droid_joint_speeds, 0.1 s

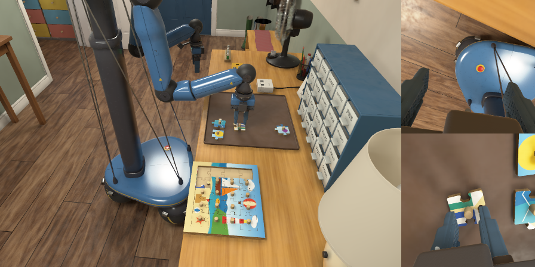R joints 10 0 111 0 -112 93, 422 -276 45, 0 0 -100, -98 22 0, 28. L joints 10 -21 132 0 -111 -10, 290 250 53, 0 0 -100, 0 -100 0, 94. Torso joints 625. Base. Camera 131 -1174 750, 10 76 -64, 99 -13 0

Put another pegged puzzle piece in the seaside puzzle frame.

[0.00, -0.02, -0.09, 0.00, 0.12, 0.00, 0.70, 0.00, 0.00, 0.00, 0.00, 0.00, 0.00, 0.00, 0.000, 0.000, 0.000, 0.00]
